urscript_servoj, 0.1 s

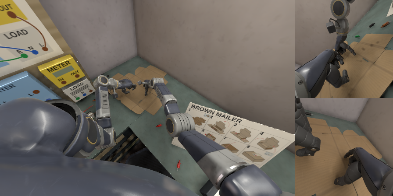R joints -39 60 14 15 0 -36 4, 588 230 16, -11 22 -97, 88 48 1, 55, tips 16 -2 125, 16 93 126, 6 44 68, -10 41 60, -22 40 55. L joints 42 17 -10 91 49 -85 -66, 491 304 79, 22 -10 -97, -75 62 -23, 10, tips 17 -29 107, 18 -65 108, 6 -43 74, -10 -40 66, -22 -39 60. Torso joints 614. Base. Head 20 55. Camera 98 25 664, 53 20 -82, 35 -94 0
servoj([-0.6760, 1.0557, 0.2456, 0.2614, -0.0045, -0.6338, 0.0641]) # right
rq_move(108) # right
set_thumb([0.016, -0.002, 0.125]) # right
set_index([0.016, 0.093, 0.126]) # right
set_middle([0.006, 0.044, 0.068]) # right
set_ring([-0.010, 0.041, 0.060]) # right
set_little([-0.022, 0.040, 0.055]) # right
servoj([0.7291, 0.3054, -0.1678, 1.5844, 0.8498, -1.4846, -1.1579]) # left
rq_move(229) # left
set_thumb([0.017, -0.029, 0.107]) # left
set_index([0.018, -0.065, 0.108]) # left
set_middle([0.006, -0.043, 0.074]) # left
set_ring([-0.010, -0.040, 0.066]) # left
set_little([-0.022, -0.039, 0.060]) # left
set_torso([0.614])
set_base([0.000, 0.000, 0.0000])
set_head([0.3569, 0.9681])

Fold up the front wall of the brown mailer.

servoj([-0.6757, 1.0515, 0.2439, 0.2210, -0.0088, -0.6029, 0.0655]) # right
rq_move(113) # right
set_thumb([0.015, 0.000, 0.124]) # right
set_index([0.015, 0.094, 0.126]) # right
set_middle([0.006, 0.044, 0.071]) # right
set_ring([-0.010, 0.040, 0.063]) # right
set_little([-0.021, 0.040, 0.056]) # right
servoj([0.7745, 0.3141, -0.1275, 1.6144, 0.8305, -1.5202, -1.0952]) # left
rq_move(220) # left
set_thumb([0.017, -0.027, 0.107]) # left
set_index([0.017, -0.067, 0.108]) # left
set_little([-0.021, -0.039, 0.060]) # left
set_base([0.000, 0.000, -0.0004])
